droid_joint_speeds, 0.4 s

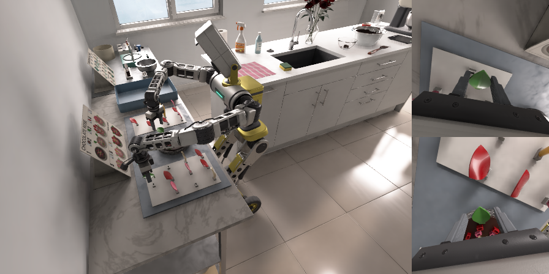R joints 102 36 -104 97 -83 83 -67, 463 -156 92, 1 -3 -100, -81 -59 1, 59. L joints 98 20 -113 48 109 -80 30, 602 207 75, 0 1 -100, 9 -100 0, 44. Torso joints 321. Base. Camera 569 965 895, -27 -71 -65, -92 39 -5

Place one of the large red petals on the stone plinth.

[-0.01, 0.20, 0.08, -0.31, 0.03, 0.12, -1.84, 0.35, 0.30, 0.02, -0.18, 1.05, 0.03, 0.25, 1.99, 0.63, 0.000, 0.000, 0.000, 0.000]
